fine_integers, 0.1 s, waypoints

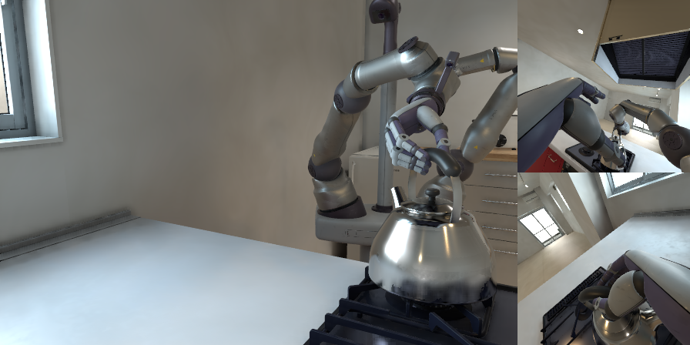R 750 -46 264, 78 27 -56, 24 -96 -13, 16, tips 17 31 136, 24 67 137, 5 60 138, -12 59 133. L 227 60 393, 77 -57 -28, -59 -49 -64, 106, tips 17 12 136, 28 -115 137, 5 -116 138, -18 -116 134. Camera 1460 -223 361, -97 -15 -17, -15 99 -2
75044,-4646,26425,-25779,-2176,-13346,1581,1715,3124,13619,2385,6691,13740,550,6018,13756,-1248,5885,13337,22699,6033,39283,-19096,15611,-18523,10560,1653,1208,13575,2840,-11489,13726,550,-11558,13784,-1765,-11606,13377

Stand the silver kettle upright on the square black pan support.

74806,-4609,26125,-25824,-2166,-13268,164,2168,5802,12631,2278,5067,13138,550,5300,13353,-1254,5568,13169,22684,6032,39285,-19094,15610,-18523,10560,1652,1207,13576,2840,-11489,13726,550,-11557,13784,-1765,-11606,13377
